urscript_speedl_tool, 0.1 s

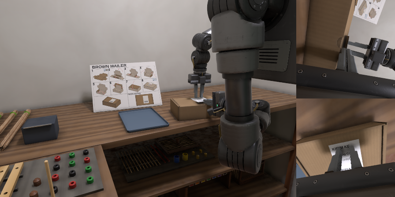R 267 269 1004, 0 100 4, 99 0 14, 20. L 282 274 909, -36 14 92, -5 -99 13, 0. Base. Camera 362, -1 26 96, 100 4 0

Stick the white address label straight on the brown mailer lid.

speedl(in_tool([-0.004, 0.005, 0.004, 0.00, 0.00, 0.00]), a=5) # right
rq_move(208) # right
speedl(in_tool([0.000, 0.000, 0.000, 0.00, 0.00, 0.00]), a=5) # left
rq_move(254) # left
set_base([0.000, 0.000, 0.00])
